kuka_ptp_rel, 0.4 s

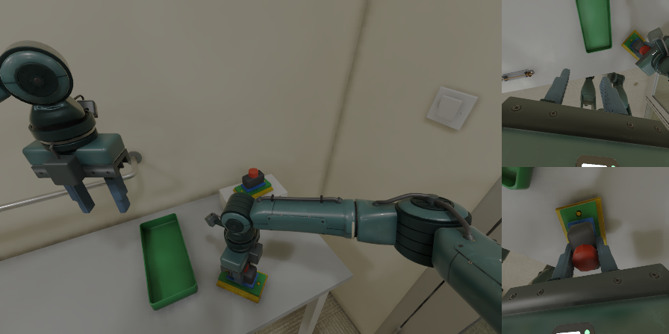R joints 69 9 -96 81 71 -79 8, 433 20 852, 0 0 -100, 92 -39 1, 33. L joints 121 57 -109 115 108 -89 56, 397 241 1120, -1 -1 -100, 0 -100 1, 50. Torso joints 462. Base. Head 0 37. Camera 117 0 1405, 80 0 -60, 0 -100 0

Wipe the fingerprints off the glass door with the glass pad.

R: PTP_REL {A1 -0.21, A2 -0.15, A3 -0.05, A4 -0.46, A5 0.00, A6 0.18, A7 -0.28}
R: GRIP(0.0)
L: PTP_REL {A1 -0.03, A2 -0.06, A3 0.00, A4 -0.10, A5 0.02, A6 -0.01, A7 -0.05}
